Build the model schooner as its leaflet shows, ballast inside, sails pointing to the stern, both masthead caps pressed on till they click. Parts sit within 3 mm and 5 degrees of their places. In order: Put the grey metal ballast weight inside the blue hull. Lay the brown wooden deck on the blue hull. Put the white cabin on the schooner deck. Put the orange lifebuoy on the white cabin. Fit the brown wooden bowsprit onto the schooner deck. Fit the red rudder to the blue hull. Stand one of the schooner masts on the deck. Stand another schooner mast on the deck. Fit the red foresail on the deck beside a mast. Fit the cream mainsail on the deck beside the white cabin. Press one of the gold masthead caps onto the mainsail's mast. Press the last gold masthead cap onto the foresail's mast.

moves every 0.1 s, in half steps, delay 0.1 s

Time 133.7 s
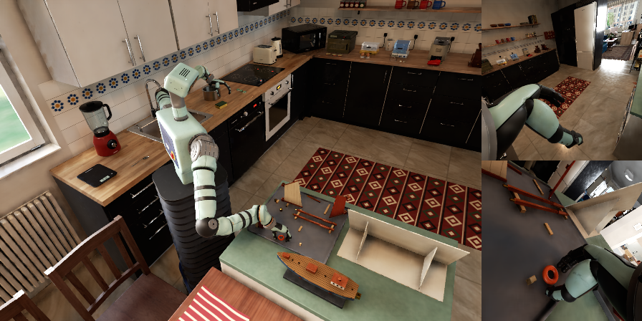C536 R530789478502600500598498483042t512511604i518566605m503566606e452718439 L457685688528582450413500451062t513498605i520423606m505423606e361675674

R501502509
R501502504
R499502502e507498498
Re507496498
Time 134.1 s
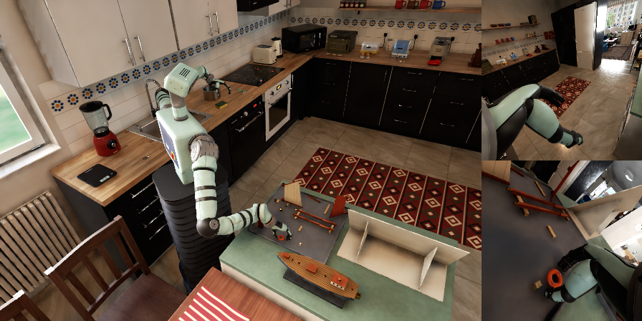C536 R530789480502600500598498482043t513511604i518567605m503567605e453718440 L457685689528582450413500451062t513498605i520423606m505423606e361675674

hold
hold
hold
Rt500501500i500494500m500494500
Rt501510500i500491500m500491500
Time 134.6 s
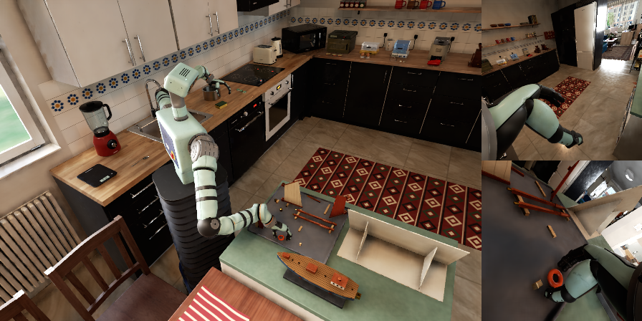C536 R530789480502600500598498483043t513511604i518567605m503567605e453718439 L457685688528582450413500451062t513498605i520423606m505423606e361675674

Rt502514500i500492500m500492500
hold
hold
Ri500498500m500498500
